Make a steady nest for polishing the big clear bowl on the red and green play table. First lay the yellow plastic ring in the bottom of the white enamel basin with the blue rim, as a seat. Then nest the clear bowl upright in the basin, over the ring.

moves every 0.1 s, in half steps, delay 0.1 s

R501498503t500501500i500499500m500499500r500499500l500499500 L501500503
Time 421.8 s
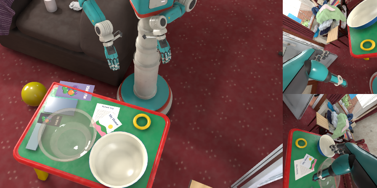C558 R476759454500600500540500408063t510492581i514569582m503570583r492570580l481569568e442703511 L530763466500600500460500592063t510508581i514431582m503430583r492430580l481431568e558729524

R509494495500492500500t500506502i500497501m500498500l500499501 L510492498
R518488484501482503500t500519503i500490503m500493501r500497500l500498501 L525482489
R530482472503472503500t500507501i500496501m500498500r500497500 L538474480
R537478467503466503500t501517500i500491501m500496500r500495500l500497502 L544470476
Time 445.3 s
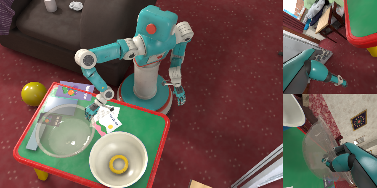C558 R444818411466589471441455433000t512525581i514534583m503531581r492528580l483530572e444755455 L557836451500600500460500592063t510508581i514431582m503430583r492430580l481431568e560822516

R499414502
R499424502e526434525
R499440502e524452520
R501460503
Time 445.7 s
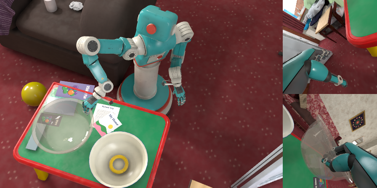C558 R444802411466589471441455433000t512525581i514534583m503531581r493528580l483531572e448739461 L557836451500600500460500592063t510508581i514431582m503430583r492430580l481431568e560822516

R501478503
hold
hold
hold
Rt499523488m500496497l499498499
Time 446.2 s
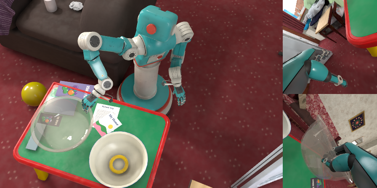C558 R444799411466589471441455433000t512525581i514534583m503531581r493528580l483531572e450734463 L557836451500600500460500592063t510508581i514431582m503430583r492430580l481431568e560822516

hold
R500500500
hold
R500498500
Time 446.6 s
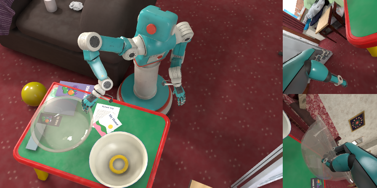C558 R444799410466589471441455433000t512524581i514534583m503531581r493528580l483531572e450735463 L557836451500600500460500592063t510508581i514431582m503430583r492430580l481431568e560822516

hold
Rt498523487i498488494l499499500
hold
R508498502498498504500
R526500497497490505500
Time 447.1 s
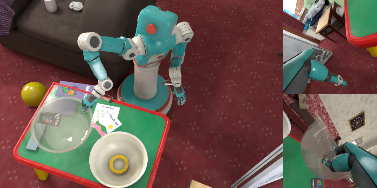C558 R444799410466589471441455433000t511524581i515534583m503531581r493529580l482531572e450735463 L557836451500600500460500592063t510508581i514431582m503430583r492430580l481431568e560822516

R544500492499480506500
R559502488498472508500
R569502484498468508500
R575500480499466506500e500522471
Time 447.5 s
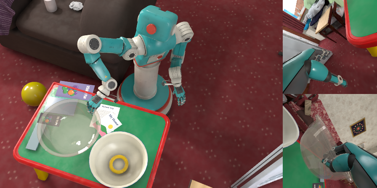C558 R452799408466588466452453426000t511524581i515534583m503531581r493529580l483531572e450737460 L557836451500600500460500592063t510508581i514431582m503430583r492430580l481431568e560822516

R576498478498464504500e502520472
R574498477499462502500e501522474
R573498476500462500500t498523488i498489495r500498498l500498499e500524476
R572498474498462499500e503526475
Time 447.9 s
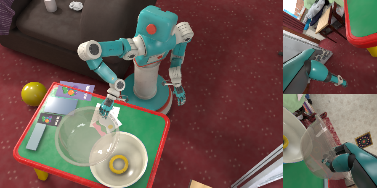C558 R470800402475587458476452415000t511524581i515534583m503531581r492529580l482531572e450742454 L557836451500600500460500592063t510508581i514431582m503430583r492430580l481431568e560822516

R569502470497464501500e505530469
R567508469499464502500e506532468
R556522473500468500500i501487494m500495497e512538464
R540544481498478499500e513544462
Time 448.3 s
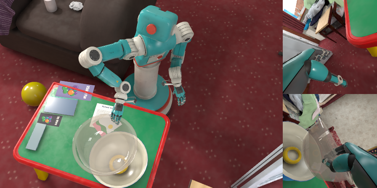C558 R483801397485587453496452412000t510525581i512534583m503532581r492529579l482531572e451747449 L557836451500600500460500592063t510508581i514431582m503430583r492430580l481431568e560822516

R522558490498488499500e515546463
R510562498498494499500e518542466
R504554502e521530470
R501542503
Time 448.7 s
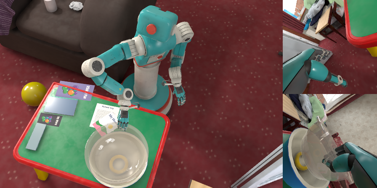C558 R489812394491587452506452412000t510525581i513534583m502531581r492529579l482531572e454755442 L557836451500600500460500592063t510508581i514431582m503430583r492430580l481431568e560822516

R501528503
R499520502
R499518502t498522488i500488494m501494496r501498499l499499500
R500516504
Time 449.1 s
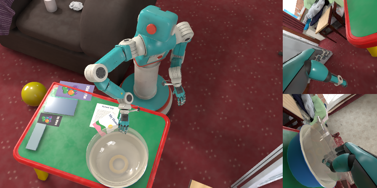C558 R489820394491587452506452412000t510525581i513534583m502531581r492529579l482531572e456759439 L557836451500600500460500592063t510508581i514431582m503430583r492430580l481431568e560822516

R501512503
Ri499490495m499495497l499498499
hold
hold
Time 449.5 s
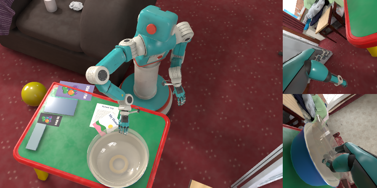C558 R489823394491587452506452412000t510525581i514534582m505532581r492529580l482531572e458761437 L557836451500600500460500592063t510508581i514431582m503430583r492430580l481431568e560822516

R499498502500500500500t498513495i500494498m499496498r500499500l499499500
Rt500501500i500499500m500499500r500499500l500499500
Rt500498500i501502500m501502500r500502500l499502500
Rt500497500i500504500m501504500r500504499l500504500
Rt499492500i500511500m502510501r500512500l499510500
R501498503t499491500i500511500m500511501r500514501l499515500
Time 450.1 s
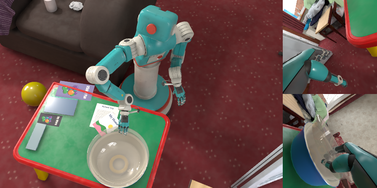C558 R489823394491587452506452412003t511522582i514536583m506534581r492531580l482533572e458761437 L557836451500600500460500592063t510508581i514431582m503430583r492430580l481431568e560822516

Rt499495500i500508500m499508501l500509500
Rt500499500i500503500m497504500r500506500l500506500
Rt500499500i500502500m498503500r500505500l500504500
R500494504m498503500l500504500
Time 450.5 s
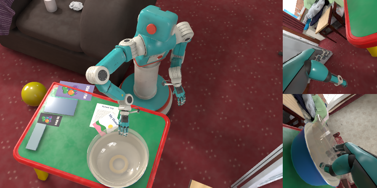C558 R489823394491587452506452412021t510515582i514546583m505545582r492544580l482546572e458761437 L557836451500600500460500592063t510508581i514431582m503430583r492430580l481431568e560822516

R500492504t500496500i500505500m499505500r500505500l500505500
R500490504
R501490507t500494500i500506500m500506500r500506500l500506500
R501490507m500504500
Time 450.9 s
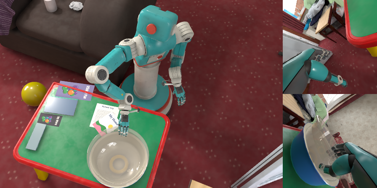C558 R489822394491587452506452412028t510512582i514550583m503550582r492550580l482551572e457760438 L557836451500600500460500592063t510508581i514431582m503430583r492430580l481431568e560822516

R502486510t500495500i500504500m500505500r500505500l500505500
R502474514
R503458521t500496500i500503500m500503500r500503500l500502500
R503444526r500502500l500501500e476476528
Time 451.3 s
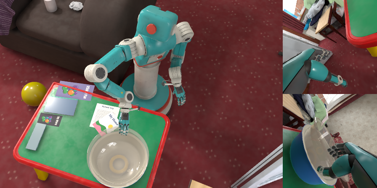C558 R489819396491587452506452412039t510506582i514555583m503556582r492556580l482558572e455759440 L557836451500600500460500592063t510508581i514431582m503430583r492430580l481431568e560822516

R503428526e478466534
R503410517e481450540
R501408507e491440538
R499422502e500444533
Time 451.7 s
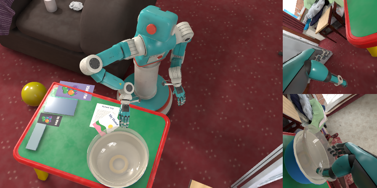C558 R490805400491587452506452412043t510504582i514557583m503557582r492558580l482559572e450752447 L557836451500600500460500592063t510508581i514431582m503430583r492430580l481431568e560822516

R499446502e502460523
R499474502
hold
hold
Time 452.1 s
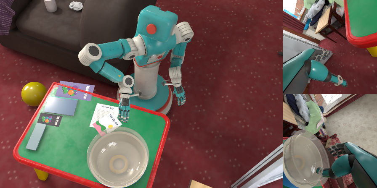C558 R490794400491587452506452412043t510504582i514557583m503557582r492558580l482559572e450744452 L557836451500600500460500592063t510508581i514431582m503430583r492430580l481431568e560822516

hold
hold
hold
hold
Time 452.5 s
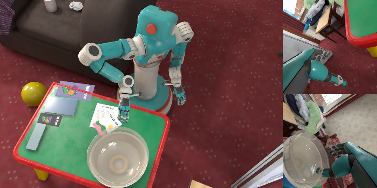C558 R490794400491587452506452412043t510504582i514557583m503557582r492558580l482559572e450744452 L557836451500600500460500592063t510508581i514431582m503430583r492430580l481431568e560822516

hold
hold
hold
hold
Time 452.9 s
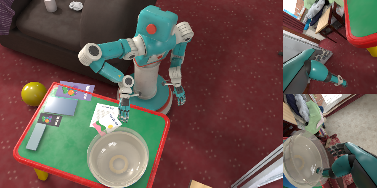C558 R490794400491587452506452412043t510504582i514557583m503557582r492558580l482559572e450744452 L557836451500600500460500592063t510508581i514431582m503430583r492430580l481431568e560822516

done
